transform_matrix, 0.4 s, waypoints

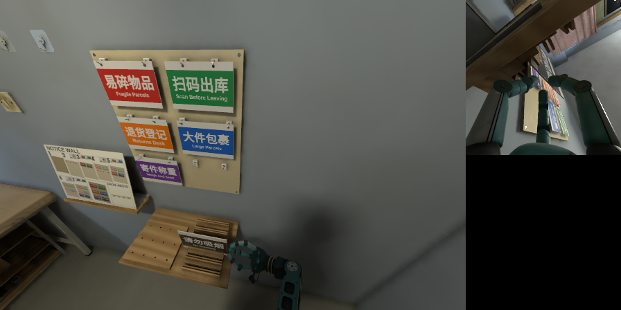R 56 412 50, -93 25 28, 11 -53 84, 20, tips 0 -18 152, 16 9 152, -16 9 153. Base. Head 86 33. Camera 37 89 734, 6 84 -54, 100 -7 0
matrix: -0.353 0.110 -0.929 0.056 -0.812 -0.529 0.246 0.412 -0.464 0.842 0.276 0.050; gripper: 0.020; thumb: 0.000 -0.018 0.152; index: 0.016 0.009 0.152; middle: -0.016 0.009 0.153
base: 0.000 0.000 0.000
head: 1.501 0.576

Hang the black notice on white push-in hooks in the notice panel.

matrix: -0.350 0.106 -0.931 0.034 -0.792 -0.564 0.234 0.415 -0.500 0.819 0.281 0.054; thumb: 0.000 -0.019 0.153; index: 0.016 0.009 0.153
base: 0.001 0.000 0.000
